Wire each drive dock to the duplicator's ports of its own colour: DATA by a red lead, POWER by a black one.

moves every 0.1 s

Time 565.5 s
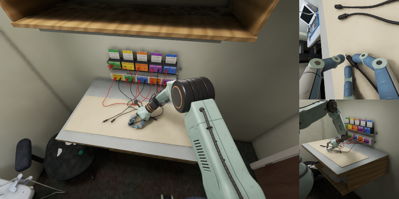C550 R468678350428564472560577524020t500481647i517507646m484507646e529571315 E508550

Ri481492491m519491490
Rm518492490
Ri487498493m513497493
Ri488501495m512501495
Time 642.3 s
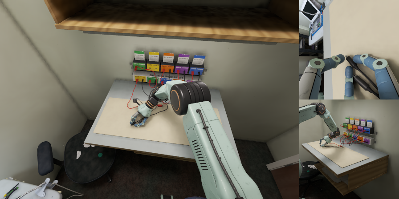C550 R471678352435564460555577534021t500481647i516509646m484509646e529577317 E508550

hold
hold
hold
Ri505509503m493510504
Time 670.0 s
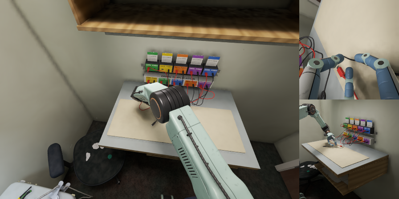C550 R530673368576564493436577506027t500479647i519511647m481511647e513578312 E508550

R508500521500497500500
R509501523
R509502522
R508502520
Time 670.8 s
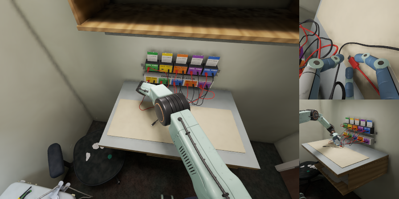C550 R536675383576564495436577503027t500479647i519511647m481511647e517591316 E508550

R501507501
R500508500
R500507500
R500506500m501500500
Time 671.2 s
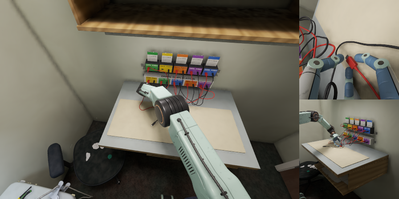C550 R536678383577564496436577503027t500479647i519511647m481511647e517594316 E508550

hold
R500502500i499501500m500501500
hold
Ri499502500
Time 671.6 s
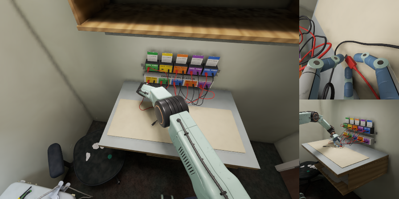C550 R536678383577564496436577503026t500479647i519509646m481509646e517595316 E508550

Ri499503500
Rm500503500
Rt500506499i495500500m505500500
Rm504500500
Rt500505500i495499500m504499500
Rt500504500i496499500m504499500
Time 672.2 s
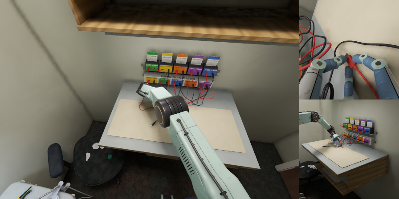C550 R536678383576564496436577503017t500485646i515508646m484508646e517595316 E508550

Ri496498500m504499500
Rt500501499i497500499m502500499
Rt500506496i489495494m511495494
Rt500513492i481490487m519491488
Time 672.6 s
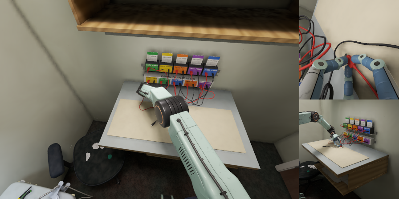C550 R536678383576564496436577503010t500491644i513505646m486506645e517595316 E508550

Rt500518489i474486480m526487481
Rt500517489i470486476m530486477
Ri468487475m532487476
Rm531487476
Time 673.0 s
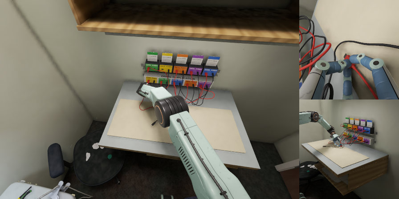C550 R536678383576564496436577503003t500497641i512502644m487503644e517595316 E508550

Rt500513491i469488476m531488477
Ri469488477m530488478
Rt500512492
Rm530489478
R500497500
R500494500i470489478m530489479
R498492497
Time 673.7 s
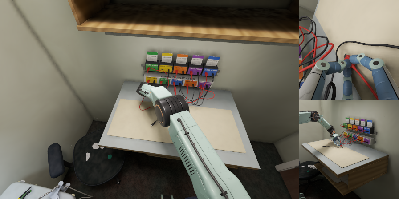C550 R536677383576564496436577503004t500497641i512502644m487503644e517594316 E508550

R496491493
R494490487t500511493i470490478m530490479
R492491481
R490492475t500510493
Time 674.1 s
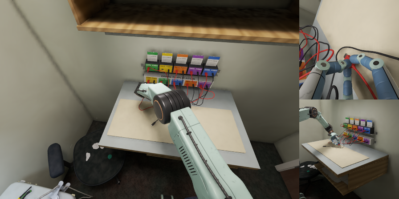C550 R533673376577564496436577504003t500497641i512503644m487503644e515585314 E508550

R489492473i470490479m529490480
R491492475t500510494m529491480
R494493480
R497496489
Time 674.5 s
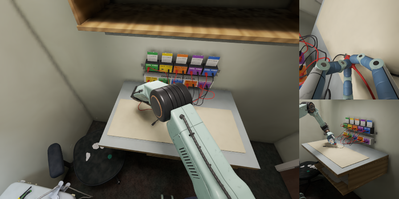C550 R530670367577564496436577504003t500497641i513503644m487503644e513574311 E508550

hold
Rt500509495i471491480m529491481
hold
R499497500500498500500t500508495i471492481m528492482
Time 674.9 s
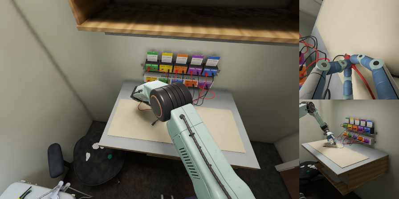C550 R530670366577564496436577503003t500497641i512503645m487504644e513574310 E508550

R495489500499491501500t500507495i473493482m527493483
R491480501499485501500t500506496i474493483m526493484
R490476502499482501500t500505497i474493484m525494485
R490476503499482501500i474493483m526494484
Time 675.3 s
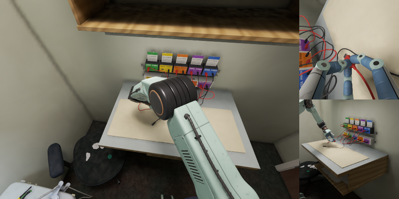C550 R526661367575565512436576488004t500497641i513503645m487504645e512563306 E508550

R490476504500482501500
R491476506500482502500t500505497
R492476509500482502500t500504497i474494484m525494485
R493476513501482502500
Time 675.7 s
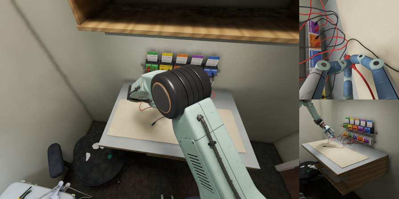C550 R522651371567567532439574471004t500497641i513503645m487504645e513551299 E508550

R493477516502482502500i474494483
R494477519502482502500t500505497i472493482m527493483
R495478522502483502500t500506497i472493481m528493482
R497480524502483501500i471493481
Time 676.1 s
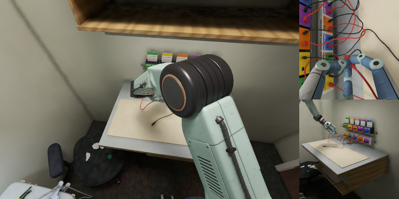C550 R519641381554568550447574458004t500497641i513503645m487504645e518542294 E508550

R497480525503482500500
R496480525503482500500t500505497i473494483m527494484
R496479526503482500500t500504497m526494484
R497480527503482499500t500504498i474494484
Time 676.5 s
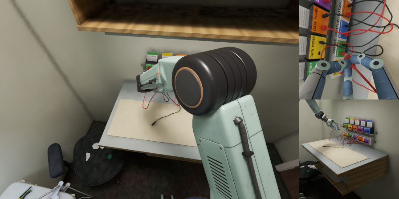C550 R518634391541566563458575450004t500497641i513503645m487504645e523537292 E508550

R498482528503482498500t500503498i474495484m526495485
R499485531503482497500i473494483m527494484
R500490533503483497500m526494484
R502494535503483496500
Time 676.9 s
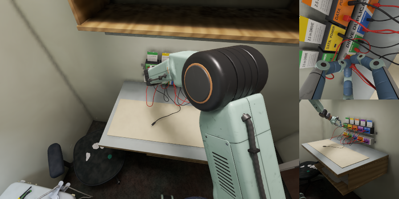C550 R517627406523561576477579443004t500497641i512503645m487504645e528537293 E508550

R504499536502484495500i472494482m527494483
R505504534501488496500
R505505529501493498500m528494482
R503504523
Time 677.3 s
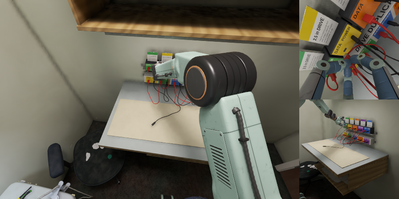C550 R519628420515559579490581442004t500497641i512503645m487504645e531543300 E508550

R501502512m527494483
hold
hold
Rm528494482
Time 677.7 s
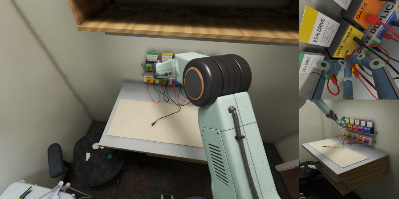C550 R519628422514559580490581442004t500497641i512503645m487504645e531545302 E508550

R500500501
hold
R501500502m527494483
R502501504498500501500t500503499
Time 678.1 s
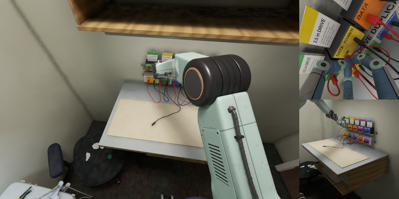C550 R519628423514559579490581442004t500497641i512503645m487504645e531546302 E508550

R501502506497500501500
R501503506i472495482
R500505504t500502499i473495483m526495484
R500506502i474496484
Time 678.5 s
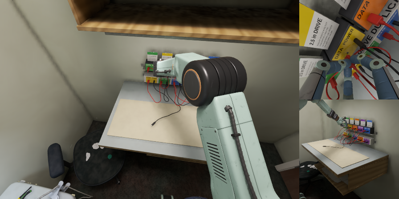C550 R519630425514561578489579440004t500497642i512503645m487504645e532548303 E508550

R500506501t500501499m525496485
R500506500i474496485
R500505500
Ri472495482m528494482
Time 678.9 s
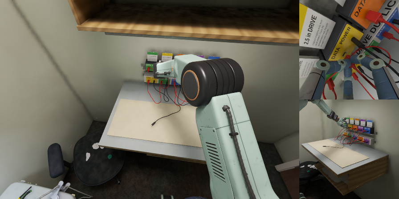C550 R519632425514561578489579440004t500496641i513503645m487504645e531549304 E508550

Rt500502499i471494481
hold
Ri472495482
hold
R500500501498500501500
R500499501
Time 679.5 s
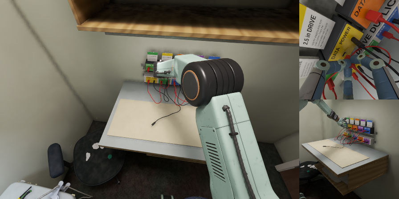C550 R519632425513562577489578439004t500496641i512503645m487504645e532549305 E508550

R500500501499499501500i471495481
R500500502
R501500502
R501500503i472495482
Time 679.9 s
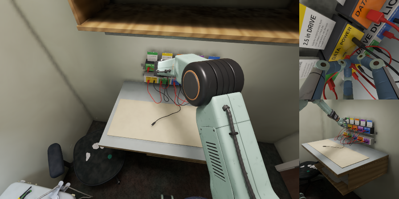C550 R519632426512562577489578439004t500496641i512504645m487504645e532550305 E508550

R501500503m528495482
R501500504
R501500505i471495481
R502501506
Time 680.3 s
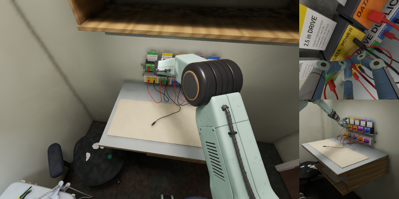C550 R520632427512563577489578438004t500497641i512504645m487505644e532550306 E508550

R502501507
R501501508i470494481m529493482
R501501507t500502499i469492479m530492480
hold
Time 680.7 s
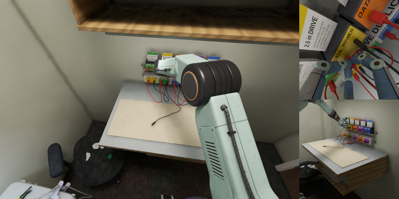C550 R520632428512563577489578438004t500498640i512505645m487506644e532551306 E508550

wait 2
Rt500501500
R502502506501500502500
R503502505503500505500
R503502505505500506500
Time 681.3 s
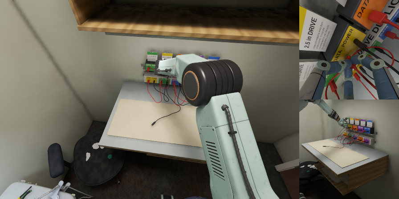C550 R520632428510562578486579440004t500498641i512505645m487506644e533551306 E508550

R502502505505500503500
R501501506501500497500t500500501i469493480m529492481
R500500507496501489500
R500500507493501488500t500499500i470493480m529493481
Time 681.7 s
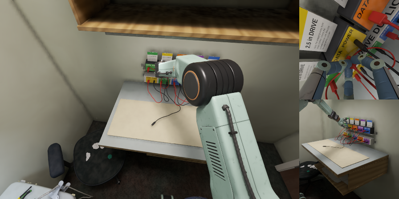C550 R520632428513561579489580440004t500498641i512505645m487506644e532551306 E508550

R500501507494500493500t500498501i471494481m528493482
R502502507500500501500t500497501i471494482m528494483
R504503506507500509500t500499501i470492480m529493482
R503503506507500509500t500502499i468491478m530492480
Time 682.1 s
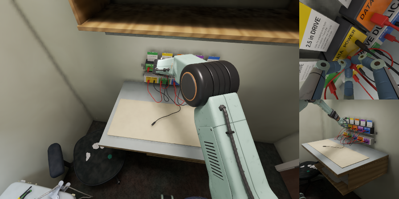C550 R520632428513561578489579440005t500496642i512506644m487507644e532551307 E508550

R502503506501500502500t500512491i472485479m527485480
R501502507498500497500
R501501507498500498500t500510493
Rt500511492i469486477m530486478
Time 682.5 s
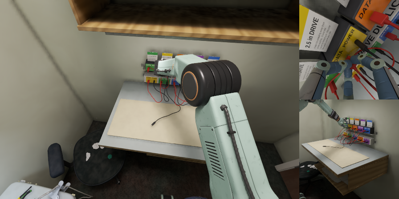C550 R520632428512562578489579439003t500498640i513504644m487505644e532551307 E508550

Rt500512491i468485475m532485476
Ri467485474
hold
Rm532485475
Rm533486475
Ri466486473
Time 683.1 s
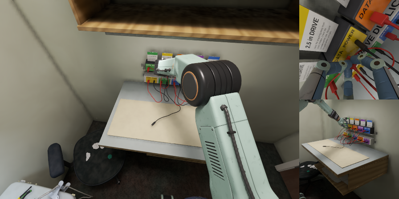C550 R520632428512562578488578439003t500499639i512504644m487505643e532551307 E508550

R502503506501500502500
R502503506503500505500m533486474
R503504506505500505500m534486474
R502504506505500503500i465486472
